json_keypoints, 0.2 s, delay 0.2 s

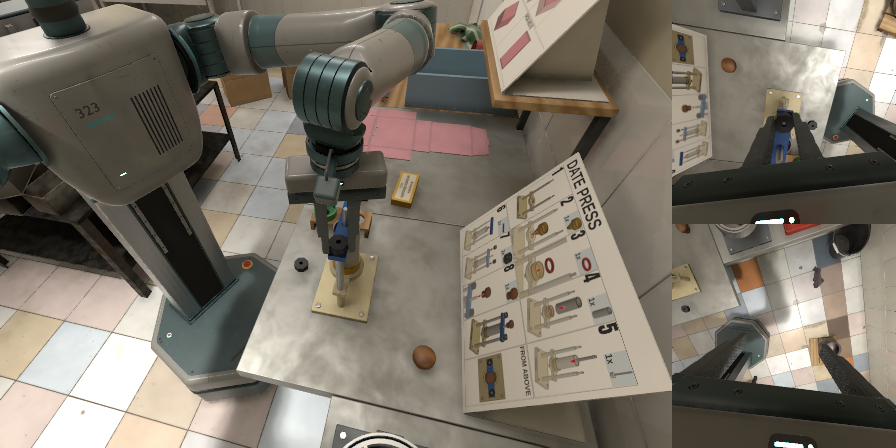R 468 -393 1242, 0 0 -100, 0 -100 0, 128. L 561 57 1042, 0 0 -100, -76 -65 0, 31. Base. Camera 774 -206 1473, -42 51 -75, 80 61 -3
{"right": {"points": [468.0, -392.7, 1362.4, 467.8, -318.5, 1242.5, 467.8, -466.5, 1242.2]}, "left": {"points": [561.1, 57.5, 1162.4, 541.6, 40.7, 1042.5, 580.2, 73.6, 1042.3]}, "base": [0.0, 0.0, 0.000]}

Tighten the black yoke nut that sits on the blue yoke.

{"right": {"points": [468.1, -392.9, 1362.2, 468.0, -318.7, 1242.3, 468.0, -466.7, 1242.1]}, "left": {"points": [560.4, 56.9, 1162.5, 542.5, 29.7, 1042.5, 577.1, 85.6, 1042.6]}, "base": [-0.1, 0.0, -0.001]}
